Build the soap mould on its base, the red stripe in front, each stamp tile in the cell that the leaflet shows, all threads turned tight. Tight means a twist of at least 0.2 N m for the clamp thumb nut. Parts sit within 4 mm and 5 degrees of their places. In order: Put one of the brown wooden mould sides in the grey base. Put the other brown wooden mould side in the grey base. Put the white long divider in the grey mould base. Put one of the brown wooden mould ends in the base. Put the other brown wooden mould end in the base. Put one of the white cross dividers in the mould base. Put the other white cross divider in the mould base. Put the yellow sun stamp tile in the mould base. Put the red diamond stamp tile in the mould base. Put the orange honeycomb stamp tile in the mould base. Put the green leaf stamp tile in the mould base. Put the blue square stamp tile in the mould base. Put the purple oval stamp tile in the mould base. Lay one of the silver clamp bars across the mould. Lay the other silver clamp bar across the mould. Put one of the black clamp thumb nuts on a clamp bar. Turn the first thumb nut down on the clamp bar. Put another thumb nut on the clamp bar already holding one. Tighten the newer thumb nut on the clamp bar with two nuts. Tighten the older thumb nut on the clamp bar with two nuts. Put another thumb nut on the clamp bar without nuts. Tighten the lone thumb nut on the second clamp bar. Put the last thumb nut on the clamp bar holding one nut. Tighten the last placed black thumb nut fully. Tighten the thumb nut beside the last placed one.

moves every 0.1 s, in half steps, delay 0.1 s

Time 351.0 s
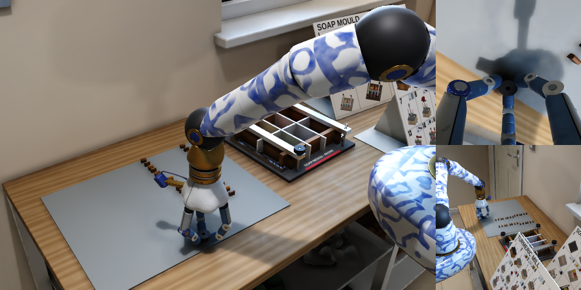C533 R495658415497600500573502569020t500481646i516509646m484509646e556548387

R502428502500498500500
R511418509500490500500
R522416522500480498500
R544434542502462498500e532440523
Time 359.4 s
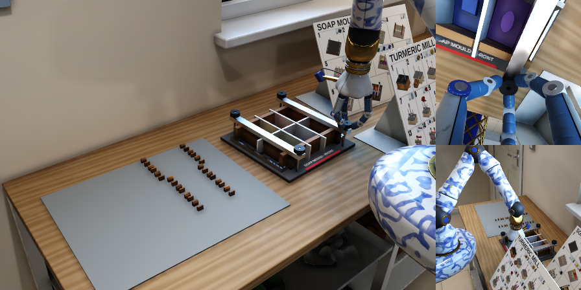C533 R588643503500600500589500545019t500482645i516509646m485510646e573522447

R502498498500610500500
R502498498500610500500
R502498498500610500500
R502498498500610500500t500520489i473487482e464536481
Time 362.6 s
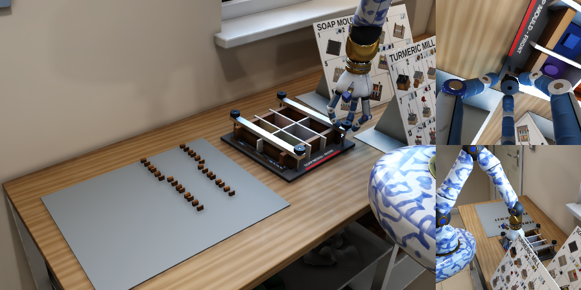C533 R588642503501600501437500578034t500475646i522512646m478512646e588514453

R502500500498392500500
R500500500498392500500
R500498500500394500500
R500498500500398500500t500502500i498499500m502499500
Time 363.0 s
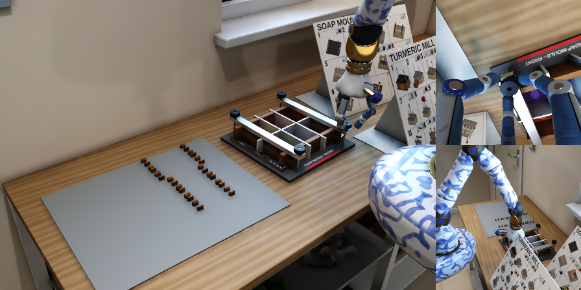C533 R588642503500600500402500520034t500475646i522512646m478512646e594513456

R500500500500420500500t500504500i496498500m504498500
R498500502500448500500t500504500
R498500500500474500500t500504500i496498500m504498500
Rt500504500i496498500m504498500
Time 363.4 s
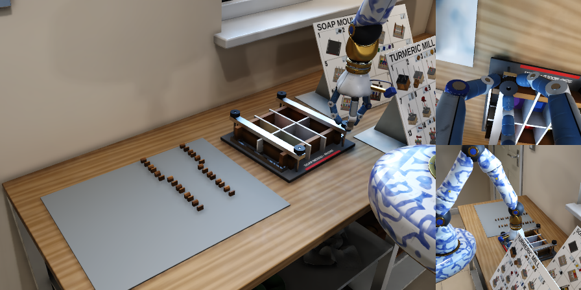C533 R588642503500600501407501462027t500478646i519511646m481511647e599512459

Rt500499500i499500500m501500500
Rt500508496i490494494m511494494
R502500500500504500500t500515492i482489489m520489488
R502500500500516500500i483490490m519489489
R500498500500536500500t500517492i479488487m523486486
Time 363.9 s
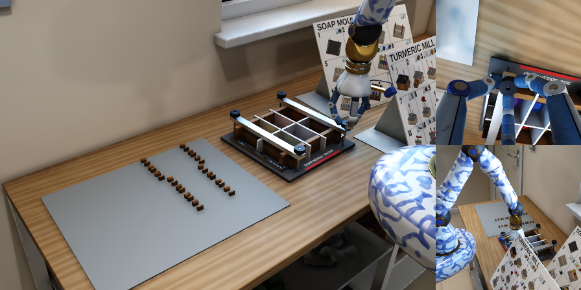C533 R588642503500600501409500459021t500481645i516509645m483510646e599512459

R500498500500566500500t500517491i478488486m523485485
R500498500500592500500
R502498500500606500500t500518491i476487485m524485484e466506483
R502498500500608500500t500521489i474485482m527483481
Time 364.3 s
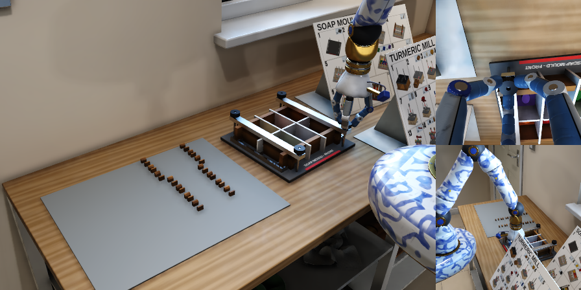C533 R588642503500600501400500502020t500482645i515509645m484510646e596512457

R502498500500608500500t500523487i471483478m530482477
R502498500502608500500t500523486i470483477m531481476
R502498500502608500500t500522487i470483478m530481477
R502498500500608500500
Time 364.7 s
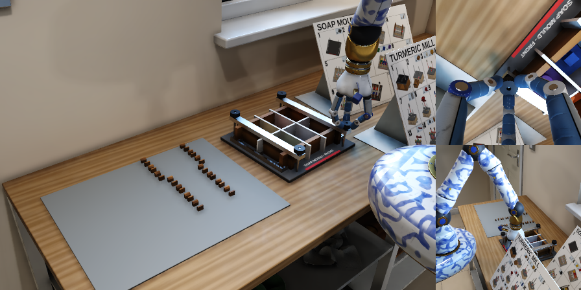C533 R588642503500600501431500572019t500483645i516509645m484510645e589514454

R502498500500608500500e462514484
R502498500500608500500
R502498500502608500500i470484478m528481478
R504498500502608500500
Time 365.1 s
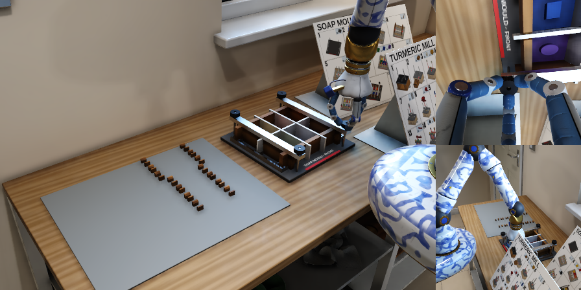C533 R588642503501600500493500600019t500483645i516509645m484510645e581517451

R504498500502608500500e460522480
R504498500500608500500
R504498500500608500500
R504498498500610500500
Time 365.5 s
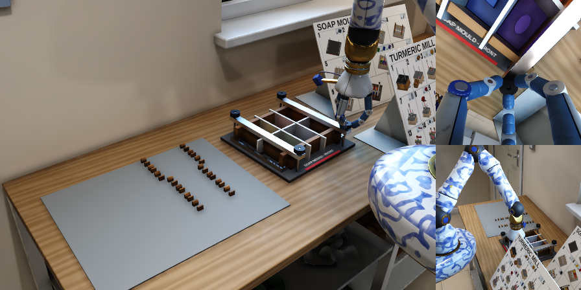C533 R588642503500600501573499569019t500483645i516509645m484509645e574521448

R504498498502608500500
R504498498502608500500e462530482
R504498498500608500500
R502498498500608500500
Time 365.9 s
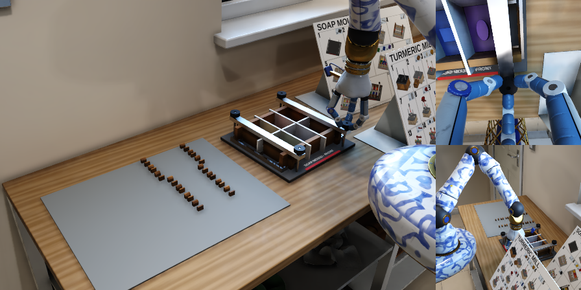C533 R588642503500600501600500497019t500482645i515508645m484509645e566526444

R502498498500608500500
R502498498500604500500t500518491i477488486m524487485e470532485
R502498498500580500500t500506497i492496496m509495496
R502498498500552500500t500499500i501500500m499500500
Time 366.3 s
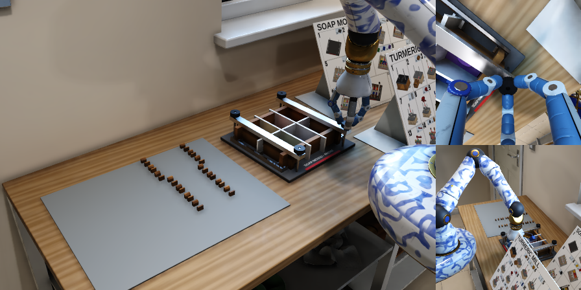C533 R588643503500600501569500427019t500482645i515509645m484509645e560533442

R502498498500526500500t500499500m499500500
Rt500499500i501501500m499501500
Rt500499499i501502499m499501499
R500500500500500500500t500499499i501502499m498501499
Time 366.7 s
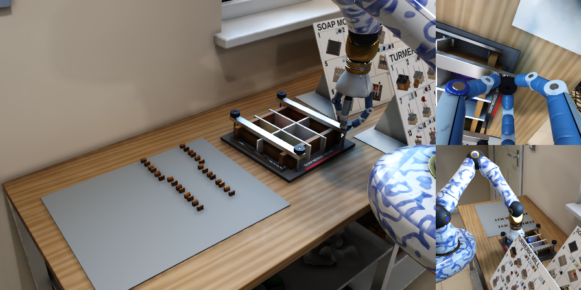C533 R588642503500600501549501413025t500479646i517509646m482510646e558535441

R500500500500498500500i501501500
R500500500500484500500m499500500
R500500500500464500500
R502500500500434500500i501501500m499501500e513484507
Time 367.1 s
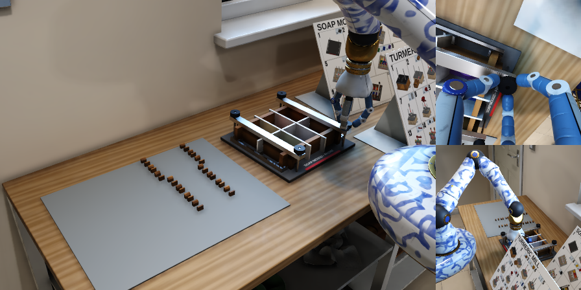C533 R588642503500600501553501415028t500478645i518511645m480511645e559534441

R502498500500408498500t500498501i502501501m499501501
R500500500500394498500m499502501
R500500500498392500500i502501501m499501501
R500498500498392500500
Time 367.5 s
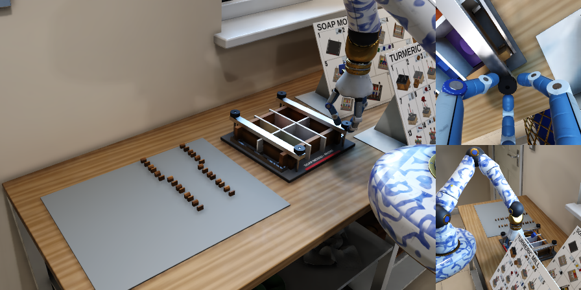C533 R588642503501600501592500460031t500476646i520511646m479512646e563530443

R500498500500392500500t500499500e533472511
R500498500500392500500i501501500
R500500500500392500500
R500500502500392500500t500499501
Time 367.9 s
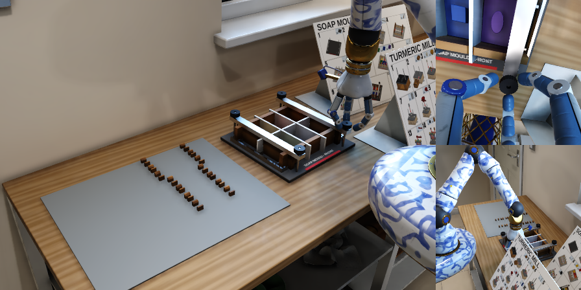C533 R588642503500600501589499546033t500475646i521512646m479512646e570524446

R502498500500392498500
R500498500500392498500e531482513
R500498500498392500500
R500500500498392500500m499501500
